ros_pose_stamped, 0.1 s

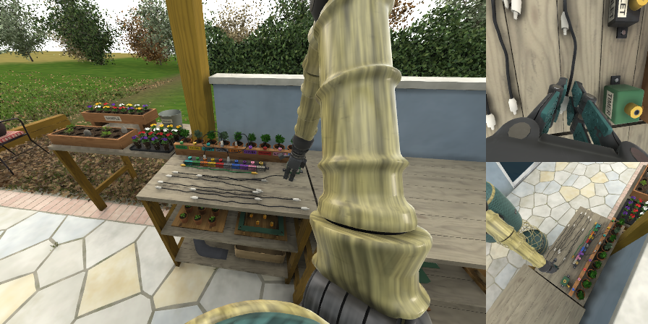R 513 -638 63, 16 -3 -99, 46 -88 10, 12. Base. Head -36 35. Camera 122 -54 616, 66 -48 -57, -59 -81 0
pose: {position: {x: 0.5132, y: -0.6376, z: 0.0630}, orientation: {x: 0.968, y: 0.239, z: 0.072, w: 0.035}}
gripper: {position: 0.0120}
base: {forward: 0.0000, left: 0.0000, turn_left: 0.000}
head: {pan: -0.626, tilt: 0.610}

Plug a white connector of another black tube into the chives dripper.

pose: {position: {x: 0.5252, y: -0.6319, z: 0.0745}, orientation: {x: 0.978, y: 0.170, z: 0.104, w: 0.061}}
gripper: {position: 0.0065}
